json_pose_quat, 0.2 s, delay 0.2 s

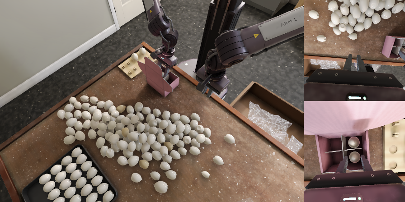R 445 -17 815, 26 -3 -97, -6 -100 2, 41. L 473 257 933, 1 0 -100, -8 -100 0, 14. Base. Camera 879 381 1590, -31 -37 -88, -67 74 -7
{"right": {"position": [0.445, -0.017, 0.815], "rotation": [0.012, 0.991, -0.028, 0.131], "gripper": 0.041}, "left": {"position": [0.473, 0.257, 0.933], "rotation": [0.001, -0.999, 0.038, -0.003], "gripper": 0.014}, "base": [0.000, 0.000, 0.000]}

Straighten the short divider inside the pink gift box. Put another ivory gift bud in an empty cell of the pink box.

{"right": {"position": [0.436, -0.049, 0.873], "rotation": [0.010, 0.991, -0.028, 0.131]}}
